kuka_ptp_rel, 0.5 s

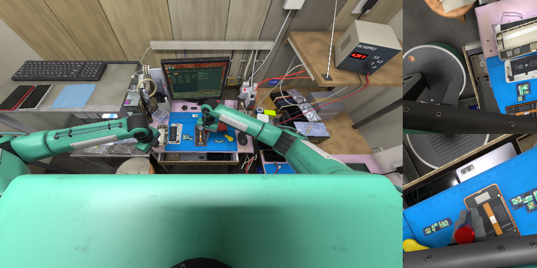R joints 45 17 -69 85 -118 95 75, 499 -27 65, -27 6 -96, 26 97 -1, 6. L joints 51 57 -82 127 58 -83 -44, 395 237 136, 0 1 -100, 91 -42 -1, 27. Torso joints 741. Base. Head 0 60. Camera 122 1 765, 50 0 -87, 0 -100 0

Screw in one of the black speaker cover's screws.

R: PTP_REL {A1 8.47, A2 -4.12, A3 -14.22, A4 -1.77, A5 -1.11, A6 2.93, A7 -50.98}
R: GRIP(0.0)
